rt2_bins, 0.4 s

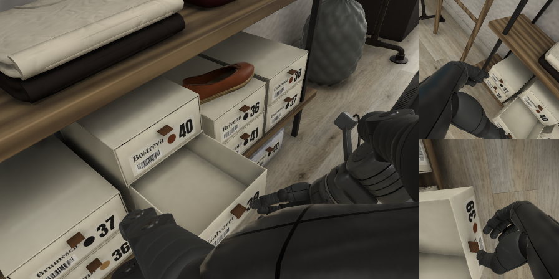R 529 -71 189, 92 -15 -35, -38 -18 -91, 28, tips 15 25 124, 21 68 126, 4 68 125, -12 69 122, -28 71 109. L 590 163 548, 9 -81 -58, -94 -27 23, 96, tips 15 12 123, 21 -106 124, 4 -106 125, -13 -107 122, -28 -104 102. Camera 613 249 654, 0 -74 -67, -100 5 -6

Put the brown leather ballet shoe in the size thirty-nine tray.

0 110 112 135 99 162 156 180 128 128 128 128 128 128 128 128 128 128 128 128 128 128 128 128 128 128 128 128 128 0 128 128 128 128 128 128 128 128 128 128 128 128 128 128 128
